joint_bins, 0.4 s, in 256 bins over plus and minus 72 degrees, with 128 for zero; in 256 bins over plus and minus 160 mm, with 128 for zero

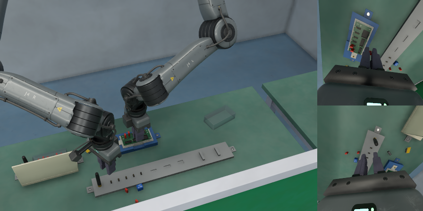R joints 43 29 -81 87 -70 -38 17, 375 -128 107, -1 0 -100, -86 -51 1, 21. L joints 28 13 -76 86 -72 -58 68, 261 2 81, 0 -1 -100, 97 23 0, 9. Torso joints 653. Base. Camera 999 -158 969, -68 22 -70, 31 95 -1

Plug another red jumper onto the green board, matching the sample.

134 99 125 78 141 137 106 57 126 130 116 133 136 126 113 23 128 128 128 128
